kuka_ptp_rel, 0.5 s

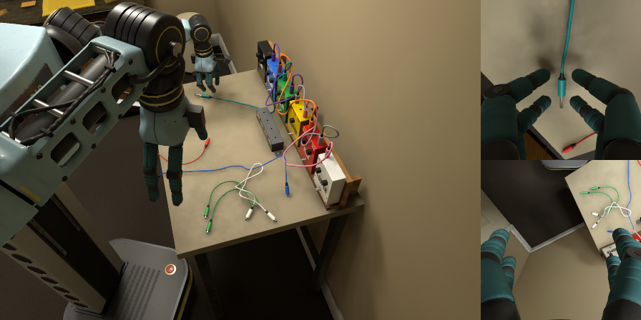R joints 123 21 -92 92 121 -98 -18, 411 -30 445, 0 0 -100, 0 100 0, 112, tips 19 -66 131, 19 66 131, -19 66 131, -19 -66 131. L joints -40 43 45 95 57 -86 61, 237 598 63, 5 0 -100, -3 -100 0, 23, tips 18 20 131, 19 -20 131, -19 -20 131, -19 19 131. Torso joints 757. Base. Camera 604 -349 888, -17 60 -78, 97 23 -4

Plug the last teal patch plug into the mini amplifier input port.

R: PTP_REL {A1 -0.01, A2 -0.07, A3 -0.01, A4 -0.09, A5 0.00, A6 -0.01, A7 -0.02}
L: PTP_REL {A1 1.32, A2 -0.63, A3 -2.89, A4 -2.28, A5 -1.18, A6 2.70, A7 -0.61}
L: GRIP(23.4)
